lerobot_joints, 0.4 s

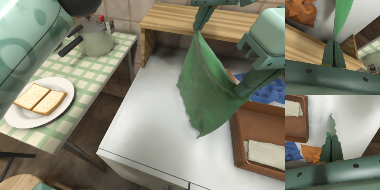R joints 145 34 -93 118 -95 108 -156, 443 -101 277, 8 4 -100, -42 91 0, 2. L joints 130 -3 -88 53 129 -122 120, 667 -5 279, 29 12 -95, -38 93 0, 2. Torso joints 129. Base. Head 19 52. Camera 243 24 450, 58 20 -79, 32 -95 0
{"right_j1.pos": 145.2, "right_j2.pos": 34.1, "right_j3.pos": -92.6, "right_j4.pos": 117.7, "right_j5.pos": -95.2, "right_j6.pos": 108.0, "right_j7.pos": -155.7, "right_grip.pos": 2, "left_j1.pos": 130.0, "left_j2.pos": -3.3, "left_j3.pos": -88.3, "left_j4.pos": 53.1, "left_j5.pos": 129.4, "left_j6.pos": -121.9, "left_j7.pos": 119.5, "left_grip.pos": 2, "t1.pos": 128.9, "forward.pos": 0.0, "left.pos": 0.0, "turn_left.pos": 0.0, "pan.pos": 18.6, "tilt.pos": 51.8}

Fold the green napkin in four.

{"right_j1.pos": 145.4, "right_j2.pos": 35.6, "right_j3.pos": -92.9, "right_j4.pos": 118.4, "right_j5.pos": -95.4, "right_j6.pos": 108.3, "right_j7.pos": -156.6, "right_grip.pos": 3, "left_j1.pos": 129.8, "left_j2.pos": -5.5, "left_j3.pos": -88.2, "left_j4.pos": 50.0, "left_j5.pos": 128.9, "left_j6.pos": -121.8, "left_j7.pos": 118.4, "left_grip.pos": 2, "t1.pos": 128.9, "forward.pos": 0.0, "left.pos": 0.0, "turn_left.pos": 0.0, "pan.pos": 18.6, "tilt.pos": 51.8}
